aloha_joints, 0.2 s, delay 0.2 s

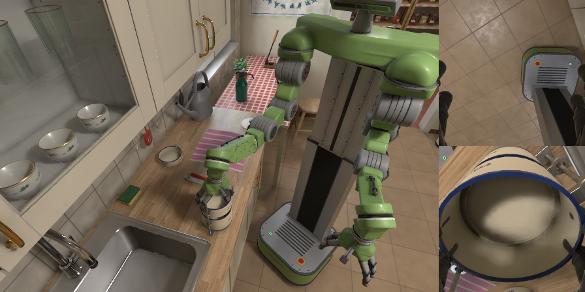R joints -12 15 60 34 111 146 138, 580 -131 150, -2 -18 -98, 99 -13 0, 120, tips 19 -70 147, 18 66 147, -18 65 147, -18 -69 146. L joints 22 -34 89 59 62 -151 131, 415 330 136, 0 0 -100, 0 -100 0, 126, tips 18 74 147, 18 -74 147, -18 -74 147, -18 74 147. Torso joints 830. Base. Camera 910 357 940, -45 -60 -66, -77 64 -5
[0.379, -0.595, 1.545, 1.036, 1.088, -2.628, 2.279, 1.00, 0.018, 0.074, 0.147, 0.018, -0.074, 0.147, -0.018, -0.074, 0.147, -0.018, 0.074, 0.147, -0.218, 0.255, 1.055, 0.587, 1.941, 2.540, 2.415, 0.95, 0.019, -0.070, 0.147, 0.018, 0.066, 0.147, -0.018, 0.065, 0.147, -0.018, -0.069, 0.146, 0.830, 0.000, 0.000, 0.000]

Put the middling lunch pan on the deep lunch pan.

[0.379, -0.595, 1.545, 1.037, 1.088, -2.628, 2.278, 1.00, 0.018, 0.074, 0.147, 0.018, -0.074, 0.147, -0.018, -0.074, 0.147, -0.018, 0.074, 0.147, -0.217, 0.245, 0.994, 0.639, 1.981, 2.492, 2.455, 0.84, 0.019, -0.058, 0.150, 0.018, 0.036, 0.151, -0.018, 0.035, 0.150, -0.018, -0.035, 0.150, 0.830, 0.000, 0.000, 0.000]
